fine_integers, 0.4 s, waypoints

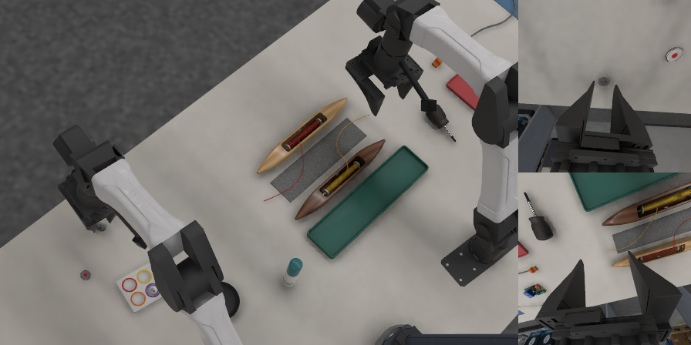R 399 -292 967, -2 4 -100, 1 100 4, 75. L 538 313 873, 19 3 -98, -2 100 3, 33. Camera -44 622 2388, 29 -37 -88, -61 -78 13
39906,-29205,96740,-134,-31252,-600,7500,53811,31321,87251,-282,29504,419,3295

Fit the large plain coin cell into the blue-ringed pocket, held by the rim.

39905,-29203,96739,-133,-31251,-600,7500,54317,31035,86977,-267,29344,123,3295
